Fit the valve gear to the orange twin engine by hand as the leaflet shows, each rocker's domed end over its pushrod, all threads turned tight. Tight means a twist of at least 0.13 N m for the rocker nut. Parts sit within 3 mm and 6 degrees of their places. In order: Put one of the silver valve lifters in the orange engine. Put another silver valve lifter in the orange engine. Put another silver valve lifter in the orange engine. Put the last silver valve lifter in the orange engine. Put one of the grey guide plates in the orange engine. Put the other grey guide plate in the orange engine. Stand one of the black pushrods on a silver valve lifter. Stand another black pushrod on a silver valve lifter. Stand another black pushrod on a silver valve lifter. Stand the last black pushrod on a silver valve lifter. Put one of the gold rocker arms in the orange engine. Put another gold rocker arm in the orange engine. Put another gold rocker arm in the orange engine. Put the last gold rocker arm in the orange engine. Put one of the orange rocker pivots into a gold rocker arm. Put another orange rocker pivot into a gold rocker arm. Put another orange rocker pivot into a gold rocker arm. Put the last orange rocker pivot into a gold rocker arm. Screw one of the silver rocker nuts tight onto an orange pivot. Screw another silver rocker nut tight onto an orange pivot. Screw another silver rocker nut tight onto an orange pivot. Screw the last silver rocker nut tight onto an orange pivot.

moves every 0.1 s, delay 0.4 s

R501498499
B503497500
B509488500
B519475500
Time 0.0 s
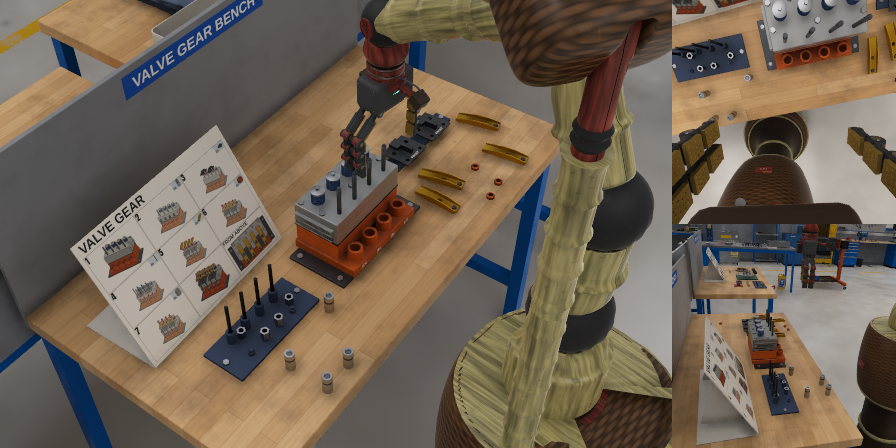C547 R514766545500600499570500571132e569651468

B528463500
R503501506 B534455500
B537451500
B538450500
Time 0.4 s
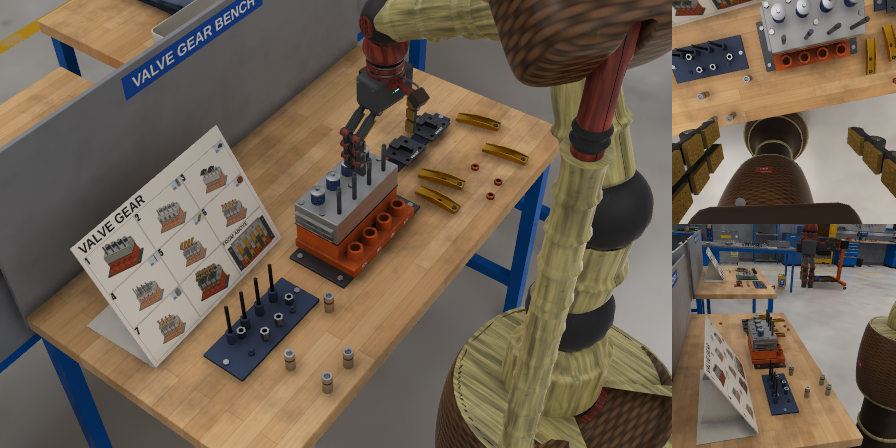C547 R514765547501600500570500572132e569651470

B536453500
B531459501
B524469500
B514482500
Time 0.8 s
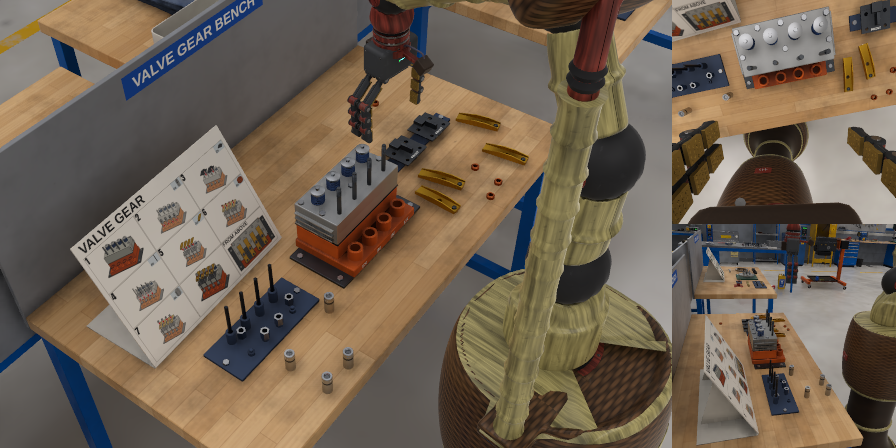C547 R518766572501600499570500571132e571651492

hold
hold
hold
hold
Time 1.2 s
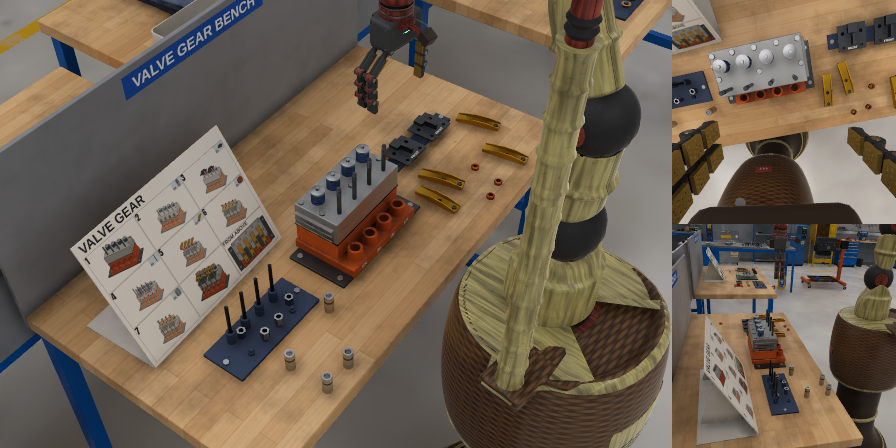C547 R520766590500600499570501572132e574651511

hold
hold
hold
hold
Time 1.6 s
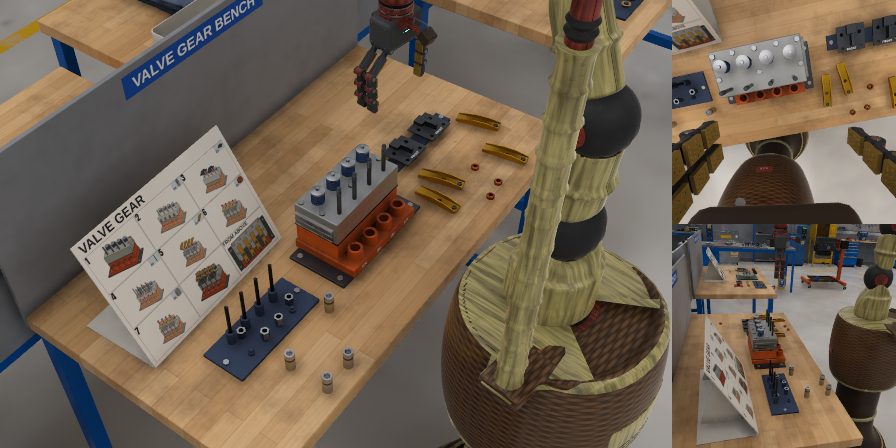C547 R520765590500600500570500572132e575650513

hold
hold
R500500499500500500460
R499503497500500500460
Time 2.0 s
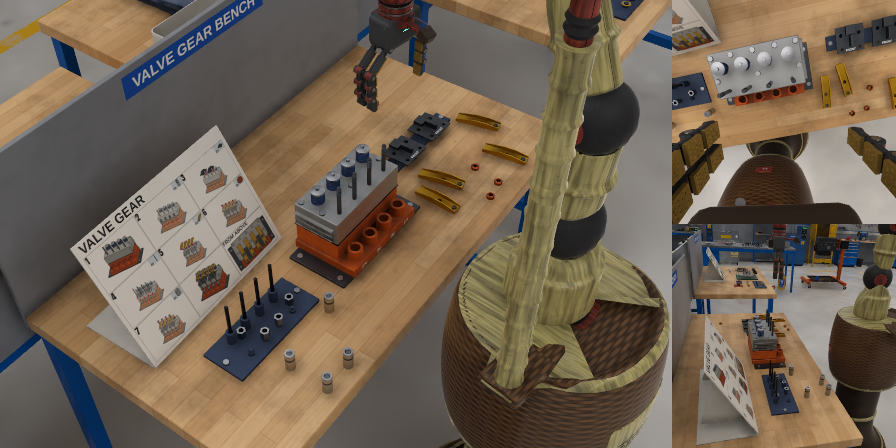C547 R520766591501600499570500572132e574651514

R497509491500500500460
R494516485
R490525477501499501460
R487532472501498502460
